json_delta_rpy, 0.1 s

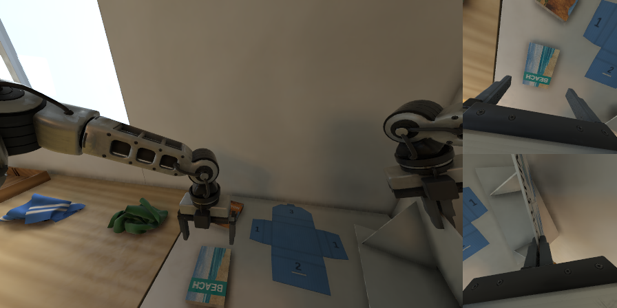R 441 -333 285, -14 -48 -87, -25 -83 50, 3. L 411 136 161, 0 0 -100, 9 -100 0, 110. Base. Camera 131 18 532, 89 18 -41, 20 -98 0

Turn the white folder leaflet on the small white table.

{"right": {"position": {"x": 5.9, "y": -10.9, "z": -2.9}, "rotation": {"roll": 0.2, "pitch": 0.0, "yaw": 4.4}, "grip": 0.00}}
